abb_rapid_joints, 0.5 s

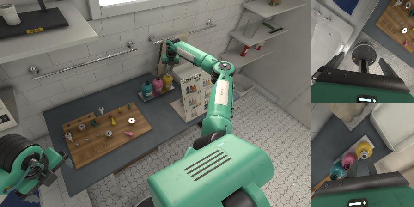R joints 112 77 -121 61 -81 84 -144, 520 -769 184, 0 0 -100, -80 -59 0, 30. L joints 111 38 -85 117 -67 99 -99, 454 121 371, 0 0 -100, 0 -100 0, 110. Torso joints 599. Base. Camera 149 98 957, 29 -56 -78, -84 -54 8
T_ROB_R: MoveAbsJ [112.5,77.1,-121.2,61.1,-81.0,84.2,-144.4], vmax, fine, tool0;
T_ROB_R: g_MoveTo 30.3;
T_ROB_L: MoveAbsJ [111.0,38.0,-84.6,116.5,-66.8,98.6,-98.9], vmax, fine, tool0;
T_ROB_L: g_MoveTo 110.0;
Set_torso [599.0];
Set_base [0.0,0.0,0.0];

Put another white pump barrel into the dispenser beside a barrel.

T_ROB_R: MoveAbsJ [113.3,73.2,-121.4,74.6,-81.1,83.2,-134.6], vmax, fine, tool0;
T_ROB_R: g_MoveTo 32.6;
Set_base [-0.1,-0.1,0.0];
